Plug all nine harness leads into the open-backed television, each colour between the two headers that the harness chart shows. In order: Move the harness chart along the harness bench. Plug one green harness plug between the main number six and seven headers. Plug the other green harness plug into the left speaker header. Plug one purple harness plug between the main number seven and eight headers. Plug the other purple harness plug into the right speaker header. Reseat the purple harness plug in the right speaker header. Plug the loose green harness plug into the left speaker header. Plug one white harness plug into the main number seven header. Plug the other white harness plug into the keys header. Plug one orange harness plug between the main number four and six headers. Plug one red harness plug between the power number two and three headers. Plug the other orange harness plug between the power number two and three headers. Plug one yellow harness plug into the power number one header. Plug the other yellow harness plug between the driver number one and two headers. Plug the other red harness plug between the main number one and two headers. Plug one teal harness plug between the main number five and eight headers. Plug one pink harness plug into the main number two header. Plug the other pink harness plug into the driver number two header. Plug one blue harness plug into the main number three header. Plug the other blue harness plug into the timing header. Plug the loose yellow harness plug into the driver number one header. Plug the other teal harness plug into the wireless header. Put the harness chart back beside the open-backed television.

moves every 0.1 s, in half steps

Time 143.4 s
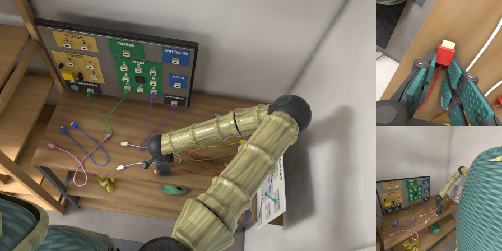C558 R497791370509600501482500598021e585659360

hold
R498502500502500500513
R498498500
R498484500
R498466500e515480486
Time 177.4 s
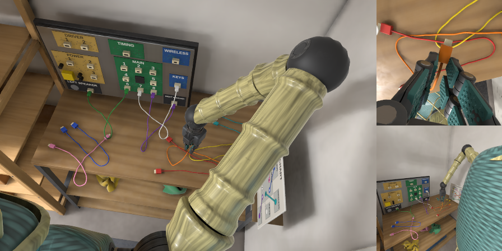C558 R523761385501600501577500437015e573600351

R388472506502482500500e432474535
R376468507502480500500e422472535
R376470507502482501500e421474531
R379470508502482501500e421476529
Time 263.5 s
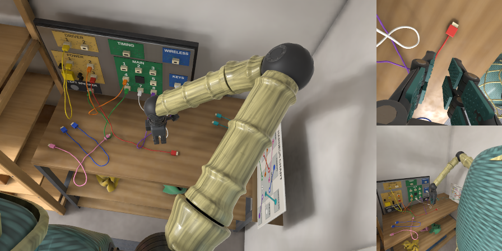C558 R492761393505600502510502401023e567618364

R513510485495504495500e503502497
hold
hold
R498502500
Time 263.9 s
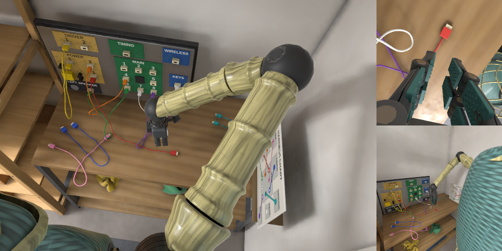C558 R493762392507600501509500400023e568618364

R502508500500500498516
R514534499
R526564496500500500532e506532509
R532578495e511544510
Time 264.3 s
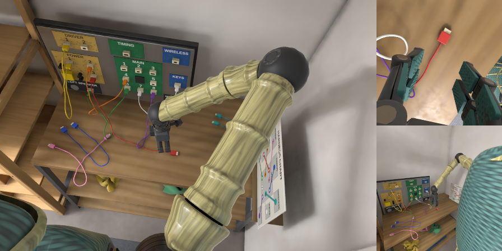C558 R496769391507600500509500400056e567622366

R534576494e508542508
R520546497e507524503
R505514497
hold
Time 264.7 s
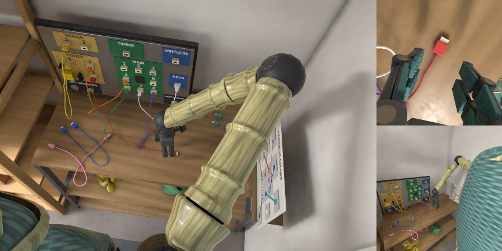C558 R500779390507600500509500400055e568629367

hold
R499522504500504500483
R499542506499506502500
R499548506499506504500
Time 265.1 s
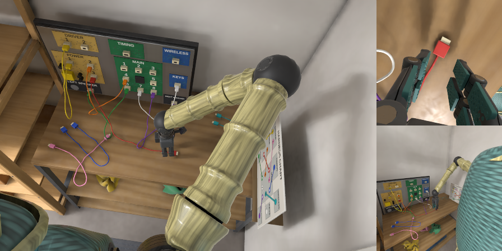C558 R500783391506600500507499400038e567631369

R499542504501506504500
R500534502
R500526500
R498524500e504514501
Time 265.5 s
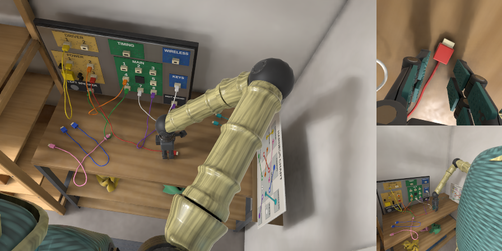C558 R500791392505600500504500400038e565637371

R498520500e502512501
hold
R500504500
hold
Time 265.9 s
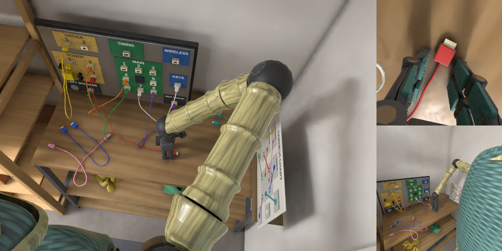C558 R500792392504600500504500400038e565639372

R500506498500500500490
R500506498500500500490
R500506500500500500490
R500506500500500498472
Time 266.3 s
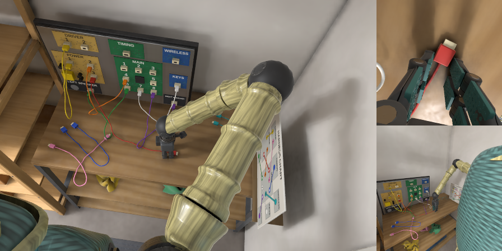C558 R500792392504600500504500400028e566639371

hold
hold
hold
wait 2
R497490497
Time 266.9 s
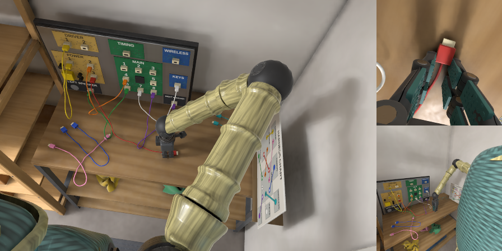C558 R500792392504600500504500400021e566639372

R490476486500496500500
R467468454500482500500
R443468423500470500500e482474504
R426464421500464500500e464472513
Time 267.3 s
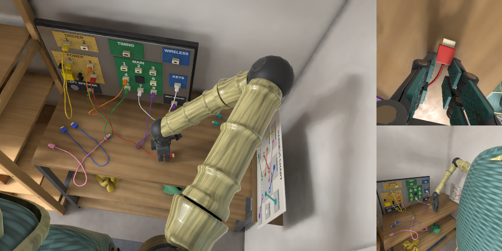C558 R494786383504600501516500401021e564634372

R418460433500462500500e447464521
R409450456500462500500e430452525
R400442478500460500500e421446523
R404438496498462500500e421442515
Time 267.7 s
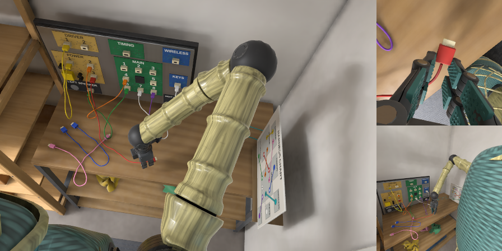C558 R475775373504600503544501410021e549626377

R410434509498462500500e428436507
R423432531500462500500e446436498
R440432549500462500500e465442490
R457430568500462500500e488448482
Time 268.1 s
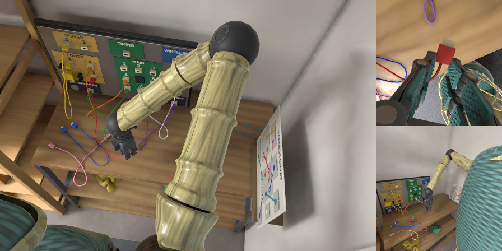C558 R460762377503600503565500424021e536614377

R468428584500462500500e506456480
R474426590500462500500e514468482
R477428594500462500500e517480486
R479430595502462500500e513482487
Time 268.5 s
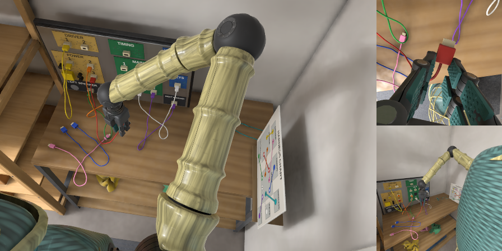C558 R452744398502600504586500449021e538608374

R479430595502462500500e508490492
R478428596501462498500e505496497
R479432593501464498500e498498500
R483442594502468500500e493502504
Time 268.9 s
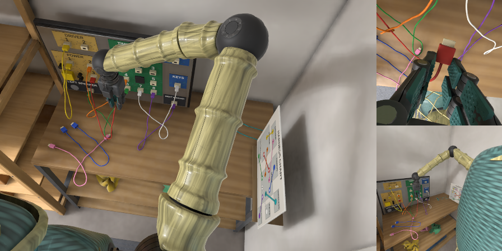C558 R448728419502600505597500474021e539607374

R491458593502476500500e489508507
R500484588502486500500e488518511
R507506581502494500500e487526515
R507522562e487526515
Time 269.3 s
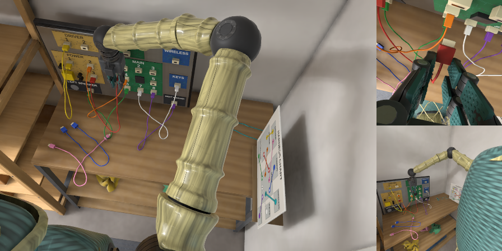C558 R447723438501600505599500486021e536612376

R506528542
R503522520
hold
hold
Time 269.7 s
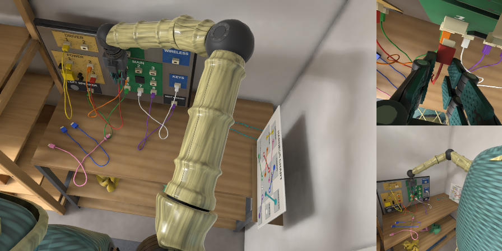C558 R448727444501600506599500486021e534615378

hold
hold
hold
R501498504502500500500
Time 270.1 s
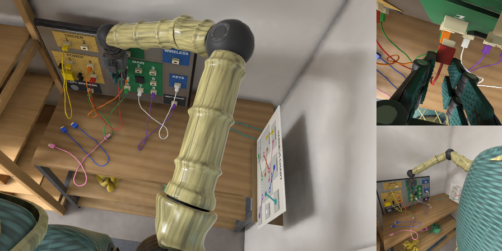C558 R448727444501600506599500486021e534615378

R502496508
R502498510502498500500
R500504510
R500506508
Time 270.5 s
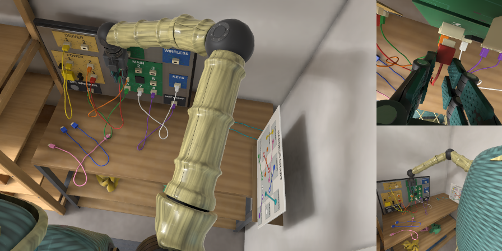C558 R448727446501600507599500487021e534615378

R499506506
R501504504
R502504501
R499504502
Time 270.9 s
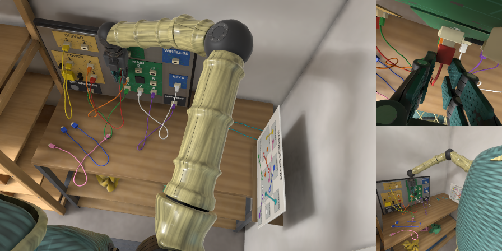C558 R449727446501600507599500487021e534616379

R497502503
hold
R501502504
R502500508
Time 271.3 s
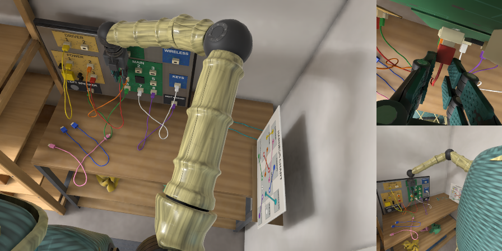C558 R448727447501600507599499487021e533616379

R503500512502500501500
R501502514
R501504514
hold
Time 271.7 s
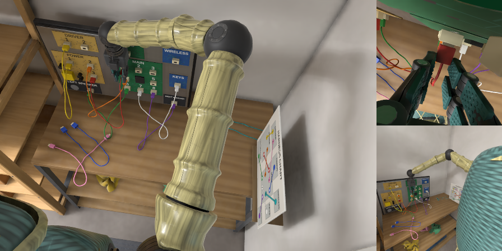C558 R449727448501600507599500487021e533616379

R501502512
hold
hold
hold
R500502502
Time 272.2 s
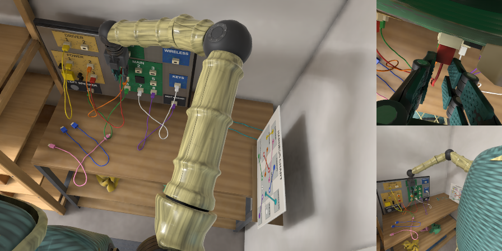C558 R449727448501600507599500487021e533616379

R500502498e507496496
R499502496e506500499
hold
hold
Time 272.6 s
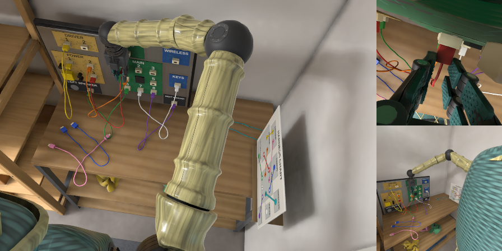C558 R449727448501600508599500487021e534616379

R500500498
R500502500500500500512
hold
hold
hold
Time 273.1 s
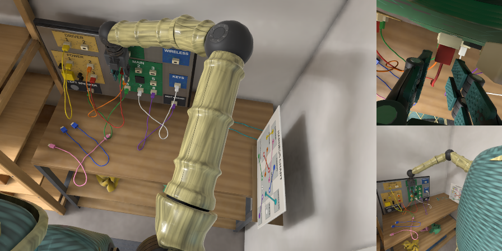C558 R449727448501600508599500487033e534616379

R500500498
R498492490
R498484482
R495476468
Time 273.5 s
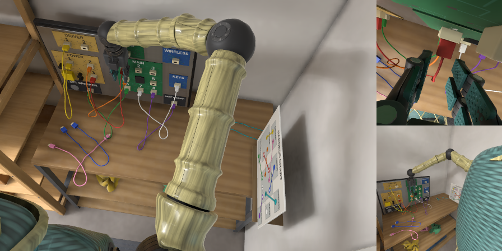C558 R449725446501600508599500487033e534615378

R492474450
R494480423e524466478
R502492403499496494503e525464476
R540508418502486475500e501456479
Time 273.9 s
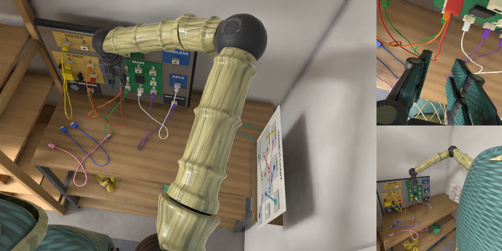C558 R449721429504600509599497490036e538608374

R579520450504478456504e474452486
R605530473502472448500e471462490
R617534482498470447500e476474493
R626534485495470452500e488482493
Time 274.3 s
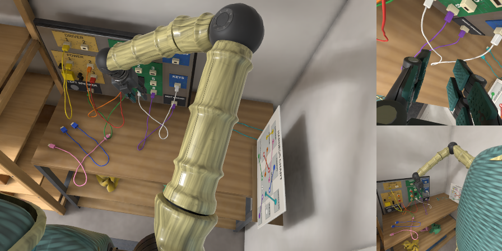C558 R472727423536592515592462510037e534600371

R624532485492470457504e501488494
R624532485487470462500e515494492
R622534485484470469500e526498490
R622534485484470477500e543500484
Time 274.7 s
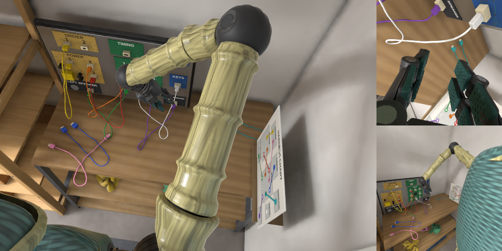C558 R498734420554582517575444534041e538600370

R624534485482472484505e558502478
R621534483479472491500e574506472
R620534484478470495500e586508463
R618534486478470503500e600510452
